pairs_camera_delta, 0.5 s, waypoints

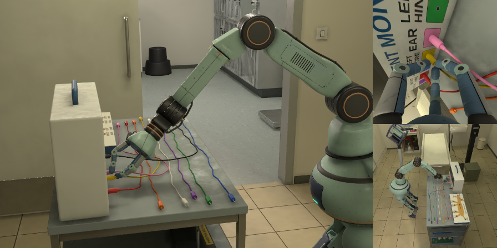R -203 149 1428, -63 75 -20, 75 65 9, 8, tips 0 -19 147, 12 2 146, -3 3 142. Base. Camera 621, -1 -95 -30

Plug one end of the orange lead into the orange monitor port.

position x=+38 y=-24 z=+1 rotation rx=+2.7 ry=-16.0 rz=-1.3 grip=+16 thumb thumb_x=+0 thumb_y=+1 thumb_z=+0 index index_x=+6 index_y=+8 index_z=+1 middle middle_x=-14 middle_y=+6 middle_z=+5 | base forward=+0 left=+0 turn_left=+0.0
